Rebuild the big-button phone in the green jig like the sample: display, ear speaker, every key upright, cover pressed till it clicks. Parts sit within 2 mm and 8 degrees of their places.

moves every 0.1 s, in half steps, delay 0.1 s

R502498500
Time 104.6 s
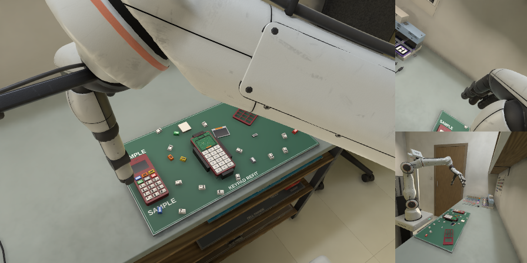C552 R469593322501600500449500586137t521485675i530648677m506649678r482650673l460647646e585561271

B496502500
B485507500
B471514500
B459520500
B453524499
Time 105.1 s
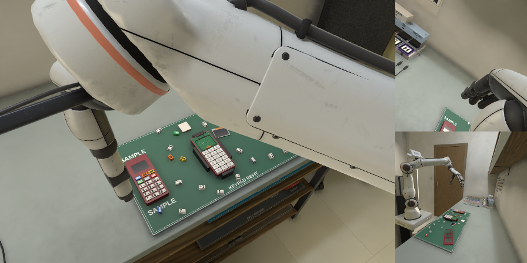C552 R470593310501600500449500586137t521485675i530648677m506649678r482650673l460647646e586561259

B453524499
B459520500
B468515500
B482509500
R503500506
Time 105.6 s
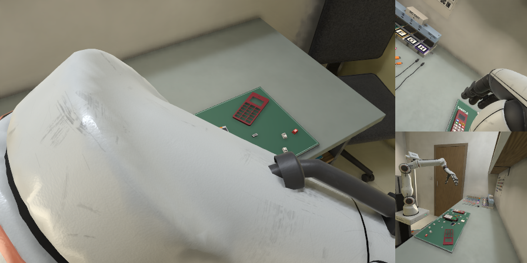C552 R472592287501600501449499586137t521484675i530648677m506649678r482650673l460647646e587561237

hold
hold
hold
hold
hold
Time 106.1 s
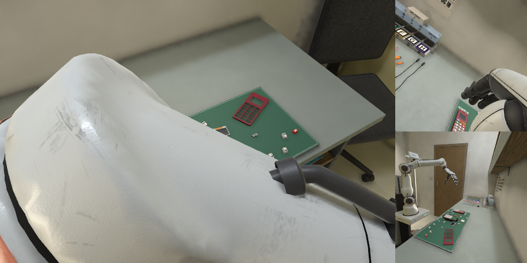C552 R471593288501600500449500586137t521484675i530648677m506649678r482650673l460647646e587561237

hold
R502508500e500510500
R502524500e500524500
R502534502e500534500
R502526502e500530500
R502512500e500518500
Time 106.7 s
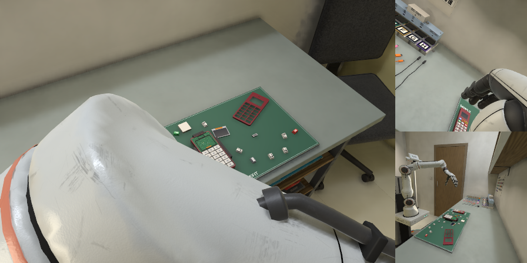C552 R471599288501600500449500586137t521484675i530648677m506649678r482650673l460647646e587567237

R502502500
hold
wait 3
Ri499500500m500495500r500499500
Ri496500500m500466495r500478502l501493503
Ri494500500m501428470r501439488l503462509
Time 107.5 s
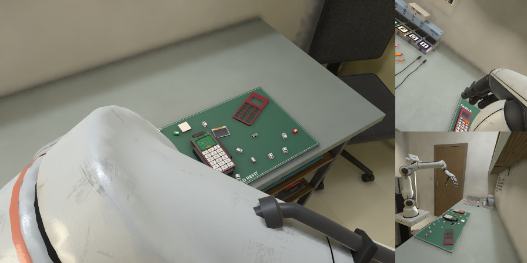C552 R471599288501600500449500586137t521485675i528648677m506637677r482643674l461645647e587568237

Ri493500499m502428443r503414448l509419487
Rm503457441r503436426l509419447
Rm502485465r502475440l505454435
Rm501496488r501498473l502492456
Rm500498493l500502484
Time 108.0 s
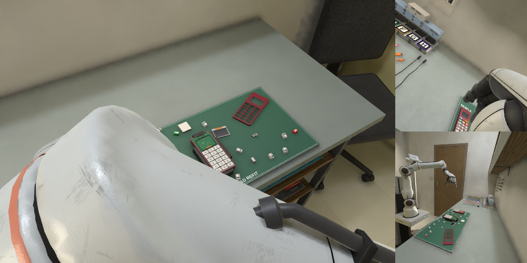C552 R471599288501600500449500586098t521484675i522643678m509563612r485557598l469553594e587568237

R504500502t500501500i499500500r500500497l501502495
R509506511t500507501i500494500
R514512523t500512501i500490500r500500499
R519522534500502500500t499515501i500489500
R524528542t500513500i500490499
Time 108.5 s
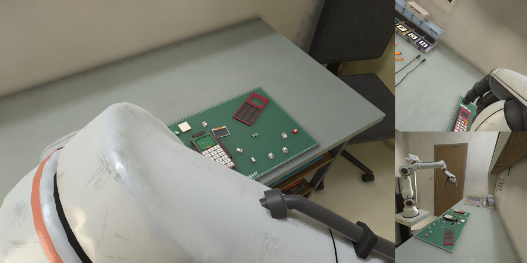C552 R473601291501600500449500586083t522494676i521634678m508562606r486557594l470556585e589568237

R529532551502504502500t500512500i500489500
R534536557502504502500t500512500i500489500
R536542563t500512500i500487499
R539544568502504500500t500511500i500488494
R539544570502506502500t500509497i500488486
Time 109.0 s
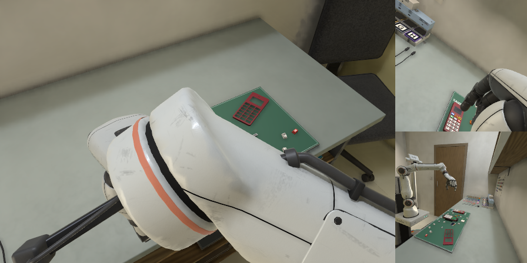C552 R482613308501600500452500588050t521516677i521612676m508562606r486557594l470556585e592568234

R539544568502506502500t500509491i502488480
R539546570t501510483i502490486
R539546570504504500500t500506487i501497493
R541546570504504500500t500504490i500497499
R539544568502504500500t501505493i500497500
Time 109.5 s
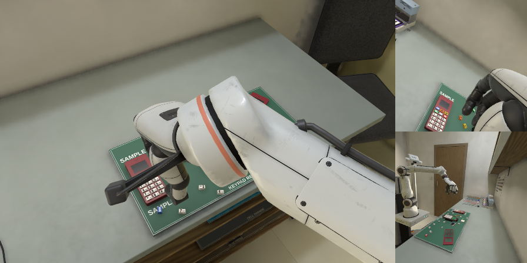C552 R492625325500600501455500589031t522529660i523599656m508562606r486557594l470556585e590568232

R539546570502506502500
R539548570i500498500
R539546568504504500500t500503500
R539544568504504500500t500502500
R539546570504506500500t500502500i500499499
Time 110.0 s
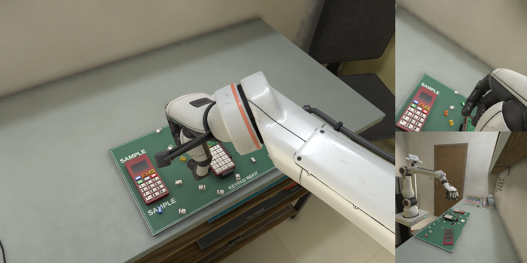C552 R502637344500600501458499591023t523535655i524597657m508562606r486557594l470556585e585568236

R539546568t501504499i501496499m500500498r500500498l500500498
R539546568504504500500t501500500i500499500m500500499r500501500l500500499
R539546568504504502500t501501500r500500501
R539546570502504502500m500500501r500500501
R539546570502506500500i500501500
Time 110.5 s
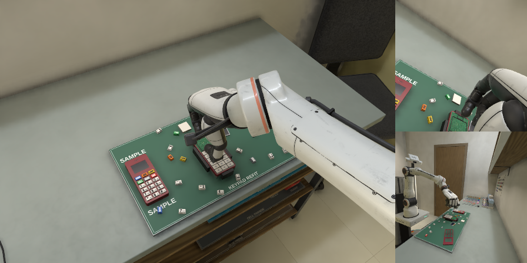C552 R513651365499600502461498592020t524537654i524595657m509562605r486557594l469556584e579568246

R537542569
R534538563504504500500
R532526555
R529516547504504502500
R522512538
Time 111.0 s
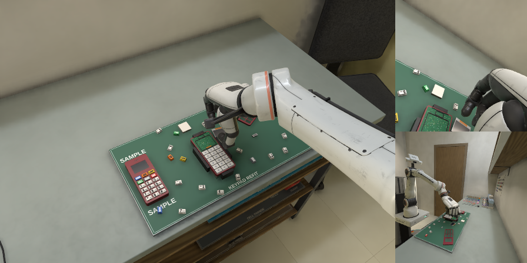C552 R522660380500600502464498593020t524538654i524596657m509562605r486557594l469556584e575570258

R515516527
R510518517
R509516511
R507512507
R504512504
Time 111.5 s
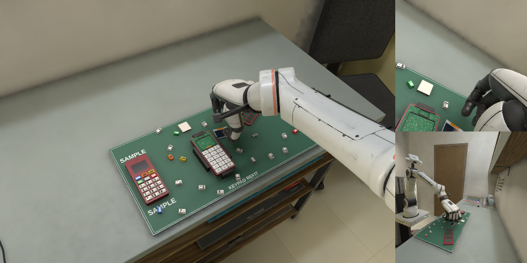C552 R525665386499600503465497594020t524538654i524596657m509562605r486557594l469556584e575571262

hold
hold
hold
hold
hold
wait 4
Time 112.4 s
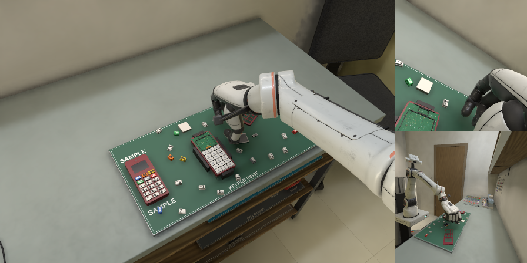C552 R525666387499600503465496594020t524538654i524596657m509562605r486557594l469556584e575572263

R502486498
R502476498500502500500
R508476495
R513488493500504500500
R525494489500508500500
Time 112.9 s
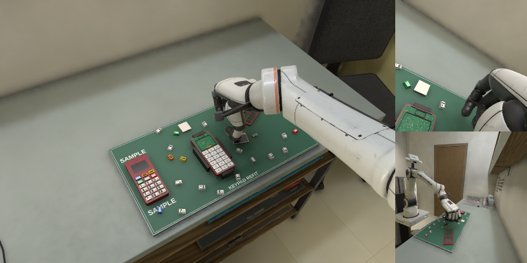C552 R527663386499600504467496594020t524538654i524596657m509562605r486557594l469556584e575571260

R537496484500510500500
R542498480500510500500
R540502482500510500500
R531512487500508498500
R521522490500506498500
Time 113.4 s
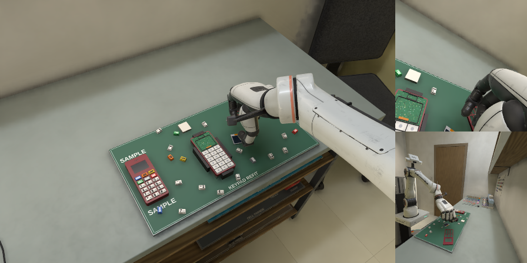C552 R536663382499600504475496597020t524538654i524596657m509562605r486557594l469556584e578569254

R511524493
R506518497500502500500
hold
hold
hold
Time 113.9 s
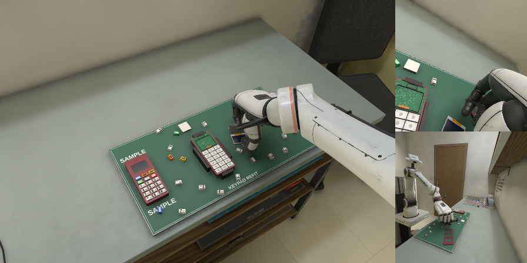C552 R538667381500600504477496597020t524538654i524596657m509562605r486557594l469556584e578569255

hold
R500502498
R500504498
R500508498
R502510500
R502516500
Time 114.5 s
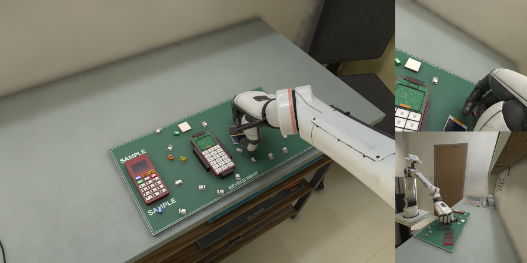C552 R538669381500600504477496597020t524538654i524596657m509562605r486557594l469556584e578570255

R502518498
R500514498
R500508498
hold
hold
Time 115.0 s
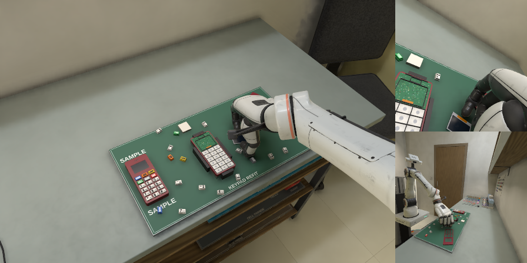C552 R538672381500600504477496597020t524537654i524596656m509562605r486557594l469556584e578570256

R502498500t500500501
R502496500
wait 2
Rt500505500i500495500
hold
Ri500495500
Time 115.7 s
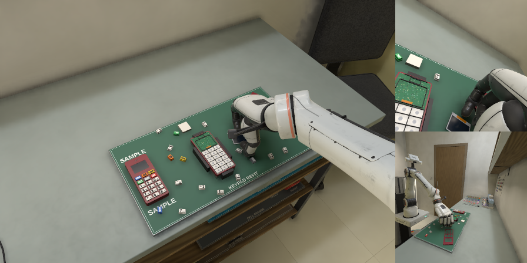C552 R538672382500600504477496597015t524541655i524593657m509562605r486557594l469556584e578570256

Rt500502500i501495500
Ri501495500
Rt500497499i500499499
Rt500500498i500497498m500500498r500500498l501500499
Rt500502498m500500495r500500496l501501496
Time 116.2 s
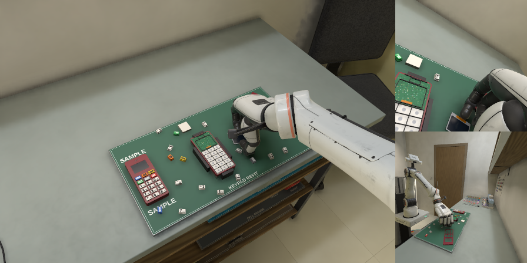C552 R538672382500600504477496597014t524541655i525590657m509562605r486557594l470556584e578570256

Rt501504499i501495499r500500496
Rm500500495r500500496l501501496
Rm500500496r500500496l501501497
R500498498t500505499m500500496r500501496l500501497
Rm500500496r500501496l500501497
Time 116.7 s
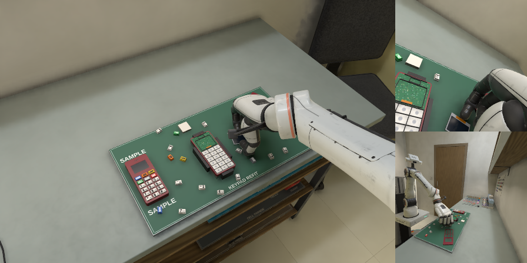C552 R538672382500600504477496597014t525540655i525589657m509562597r486557587l470557578e578570256

R500492498m500500496r500501496l500501497
R502482498
R500468500500502500500m500501497r499502498l500501498
R498460504500508500500
R493464507498518500500
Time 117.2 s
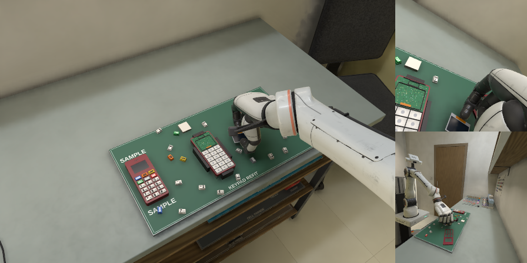C552 R537667382499600504479496598014t524540655i525589657m509562592r486559582l469559574e578569254

R489478511498528500500
R483488516500540498500
R480496520500548498500
R478496522500554498500
R476500524500558498500
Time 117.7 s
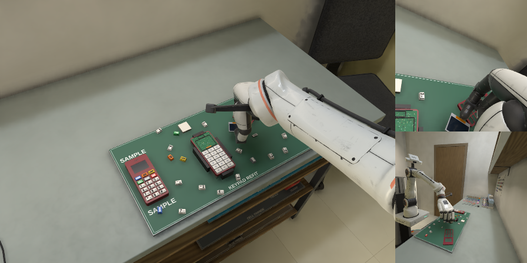C552 R533663386500600503518497598014t524541655i525589657m509563591r486559582l469559574e573571261

R475500527502562498500
R475500527500562498500
R475500527500562498500
R475502527500560498500
R474502525498560498500
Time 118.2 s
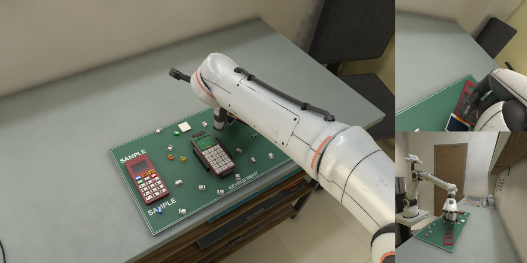C552 R527662393502600503565497576014t524541655i525589657m509563591r486559582l469559574e559581278

R476500524498556498500
R478504522498554498500
R480516518498548498500
R484530518498542498500
R487536513498532500500
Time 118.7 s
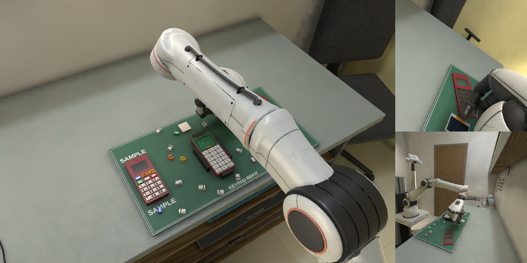C552 R521664399504600501594496535014t524541655i525589657m509563591r486559582l469559574e545602297

R493536507498520500500
R498526502500510500500
R500516502500504500500
R500508500
hold
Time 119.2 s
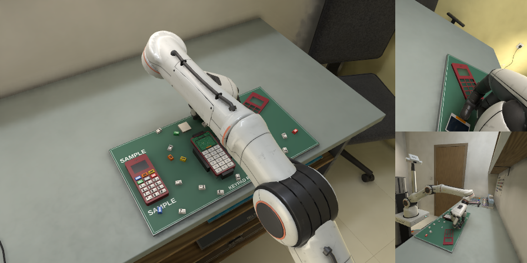C552 R519671401504600501598496521014t524541655i525589657m509563591r486559582l469559574e542610302

R502502498
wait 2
Rt500502499i500498499
Rt500501500i500499500
Rt500499500i500501500
Rt500498500i500502500
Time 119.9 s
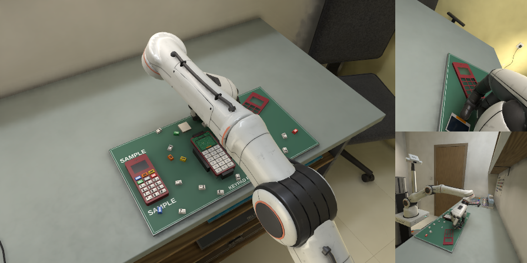C552 R519672401504600500598496521016t524539655i525590657m509563591r486559582l469559574e542610302

hold
Rt500498500i500502500
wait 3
R502486500t499496500i499505500m500500502r500500501l500499501
R502474500t499494500i499507500m500499507r500499503l500499502
R502464498500496500500t500497500m500499510l501496505
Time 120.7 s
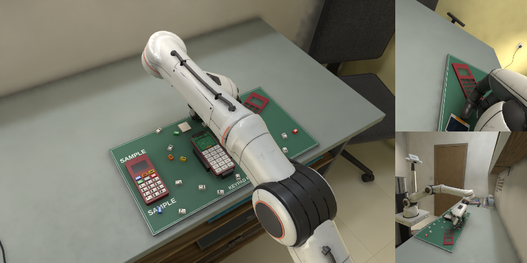C552 R519669401504600500598496521023t524535655i524596657m509562594r486559583l469558575e542610302

R502462498500488500500t500499500m500500509r501496505l501499504
R502470498500476500500m500500506r501497505
R502484500500464500500m500500504r500498504l501500502
R502494500500452500500r500500503l500500502
R502498500502442502500r500500502l500500502
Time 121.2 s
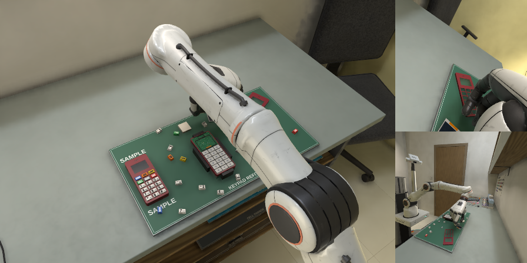C552 R519664402504600500588496547025t524534655i524599657m509562605r486555590l470556580e546598294

R502498498502440502500r500501502l500500502
R502498498502438502500r500501502l500500502
R500498500502438502500l500500502
R500498498502438504500r499501502
R502496498502438504500l501499501
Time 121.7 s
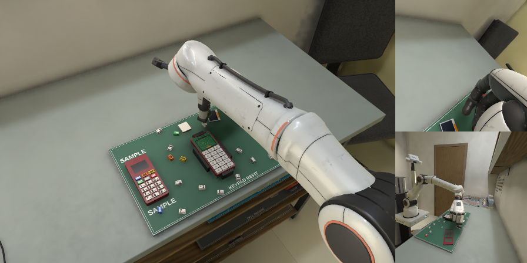C552 R519664402503600502548497588025t524534655i524599657m509562605r486556593l469557583e558583281

R502496500502440504500l501499501
R502498502502440504500
R502500500502440502500
R502502500502448502500
R502506500502458504500
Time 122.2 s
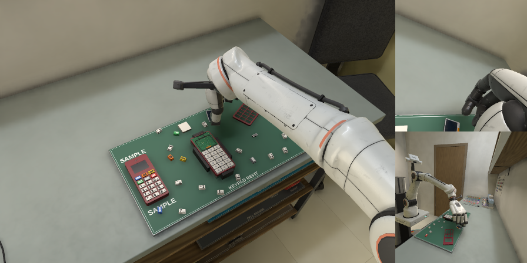C552 R519665402502600503491497600025t524534655i524599657m509562605r486557594l470556584e566578275

R502518502500470504500
R504526500500480504500
R502526500500490502500
R502516498500496502500
R500508498
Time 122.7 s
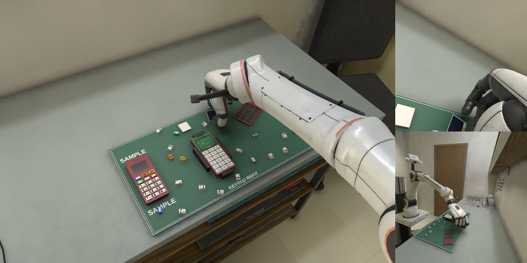C552 R519670402500600503477497597025t524534655i524599657m509562605r486557594l470556584e568578277

R502502498
hold
hold
R502502500
R502506500502498500500
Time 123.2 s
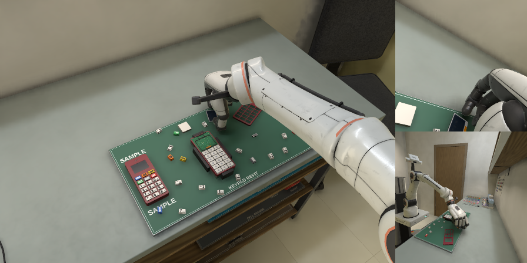C552 R519671402500600503477497597025t524534655i524599657m509562605r486557594l470556584e568578277

R502506498
R500502498500500500500
hold
hold
hold
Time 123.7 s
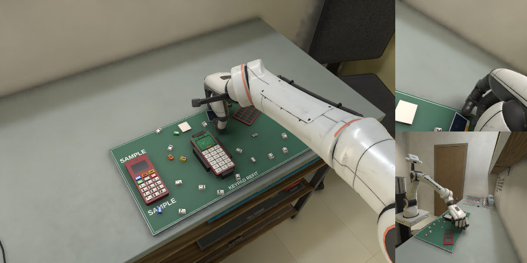C552 R519672402500600503477497597025t524534655i524599657m509562605r486557594l470556584e568578277

Rt500504500i500497500
Rt501506500i500494500
hold
Rt500501500i500498500
Rt500501499i501497498r500500499
Rt500503498i501495497m500500496r500500496l500500496
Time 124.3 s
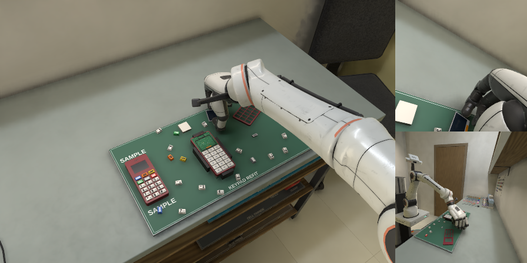C552 R519672402500600503477497597021t524537655i524595657m509562605r486557594l470556584e568578277

Rl501501496
Rt500505499m500500495r500500496l501501496
Ri500496499m500500495r500500496l501501497
Rr500501496l500501497
Rm500500496r500501496l500501497
